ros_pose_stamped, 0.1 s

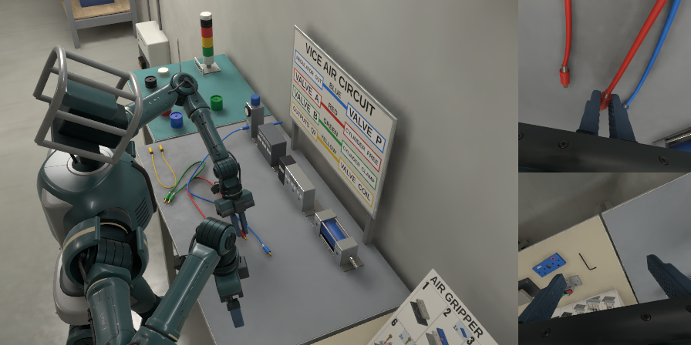R 306 -339 309, 14 0 -99, 0 100 0, 110. L 408 88 49, 14 -42 -90, 96 29 1, 13. Base. Camera 195 -1023 1269, 18 74 -65, 98 -22 1
right_pose: {position: {x: 0.3059, y: -0.3385, z: 0.3093}, orientation: {x: -0.001, y: 0.998, z: -0.001, w: 0.070}}
right_gripper: {position: 0.1100}
left_pose: {position: {x: 0.4081, y: 0.0880, z: 0.0489}, orientation: {x: 0.583, y: 0.781, z: -0.130, w: 0.185}}
left_gripper: {position: 0.0127}
base: {forward: 0.0000, left: 0.0000, turn_left: 0.000}

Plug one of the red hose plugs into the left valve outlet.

left_pose: {position: {x: 0.4072, y: 0.0878, z: 0.0774}, orientation: {x: 0.583, y: 0.780, z: -0.130, w: 0.185}}
left_gripper: {position: 0.0000}
